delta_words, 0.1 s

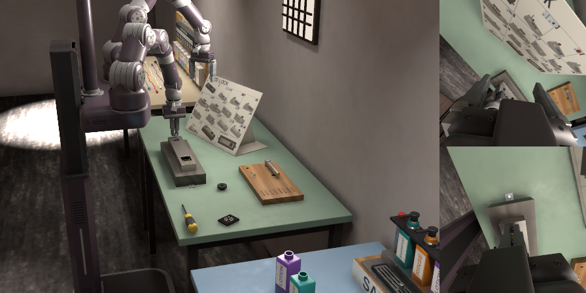R -200 836 2231, 0 100 0, 97 0 25, 8. L -79 624 2364, -1 100 -1, 88 0 -47, 94. Base. Camera 938, 0 38 93, 100 0 0

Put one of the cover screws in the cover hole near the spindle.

R down 6 close 8 L right 0 tipaway 0 B500500500
